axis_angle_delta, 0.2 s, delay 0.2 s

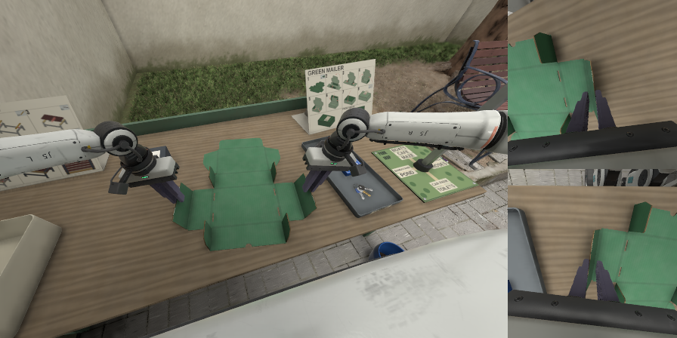R 406 -289 80, 4 14 -99, 17 97 15, 16. L 482 148 81, -1 -15 -99, 16 97 -15, 15. Base. Camera 138 -18 568, 62 -17 -76, -26 -96 0

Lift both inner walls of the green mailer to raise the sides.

right position: 0.3 2.0 -1.3; rotation: -0.98 0.21 0.03 11.0; gripper: 0.0
left position: -0.5 -2.3 -1.4; rotation: 0.99 -0.13 0.00 11.1; gripper: 0.0
base: 0.0 0.0 0.0
